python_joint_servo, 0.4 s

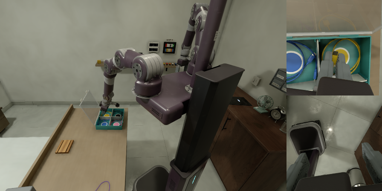R joints 38 22 35 98 0 25 -38, 343 -409 357, 0 0 -100, 0 -100 0, 94. L joints 3 91 16 57 -151 8 -167, 554 230 68, 38 9 -92, 68 -71 21, 9. Torso joints 986. Base. Camera -366 533 815, 67 -52 -53, -59 -81 4
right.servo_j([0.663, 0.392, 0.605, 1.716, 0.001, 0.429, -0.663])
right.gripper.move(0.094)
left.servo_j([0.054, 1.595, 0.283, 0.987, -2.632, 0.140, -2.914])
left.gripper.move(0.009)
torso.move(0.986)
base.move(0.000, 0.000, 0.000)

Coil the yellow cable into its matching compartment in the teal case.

right.servo_j([0.664, 0.392, 0.605, 1.716, 0.001, 0.429, -0.665])
left.servo_j([0.035, 1.775, 0.265, 0.748, -2.704, 0.135, -2.838])
left.gripper.move(0.000)
